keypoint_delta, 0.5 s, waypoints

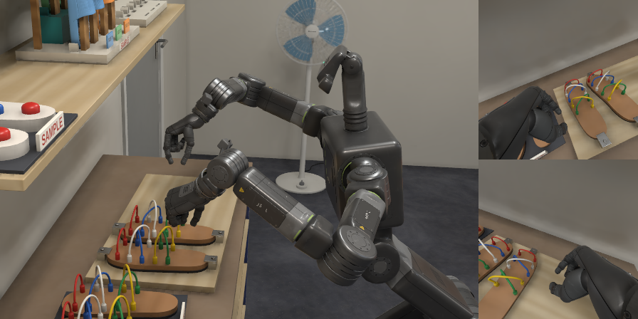R -154 720 1802, -3 93 -38, -99 1 11, 9, tips 15 30 124, 15 64 126, 6 44 74, -10 40 66, -22 39 59. L -103 720 1423, 3 93 37, 99 0 -10, 10, tips 15 -29 125, 15 -64 125, 7 -44 74, -10 -40 66, -21 -39 60. Base. Camera 911, 1 37 93, 100 -3 0

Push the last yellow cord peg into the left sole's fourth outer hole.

done
